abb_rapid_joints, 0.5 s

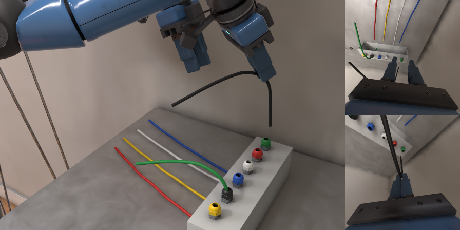R joints -32 21 88 1 -78 -1, 579 107 264, 43 29 -85, -56 83 0, 5. L joints -1 -13 125 7 -87 -16, 438 179 232, 42 -14 -90, 32 95 0, 32. Torso joints 845. Base. Camera 615 -565 549, -26 83 -50, 95 30 0
T_ROB_R: MoveAbsJ [-32.5,21.2,88.2,0.9,-78.0,-1.4], vmax, fine, tool0;
T_ROB_R: g_MoveTo 4.8;
T_ROB_L: MoveAbsJ [-1.3,-12.9,125.0,7.5,-86.8,-16.1], vmax, fine, tool0;
T_ROB_L: g_MoveTo 31.8;
Set_torso [845.0];
Set_base [0.0,0.0,0.0];

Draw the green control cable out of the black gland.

T_ROB_R: MoveAbsJ [-26.2,11.1,105.0,-0.7,-86.8,1.6], vmax, fine, tool0;
T_ROB_R: g_MoveTo 0.0;
T_ROB_L: MoveAbsJ [-19.3,-6.9,114.6,-0.8,-79.9,1.4], vmax, fine, tool0;
Set_base [0.0,0.1,0.0];
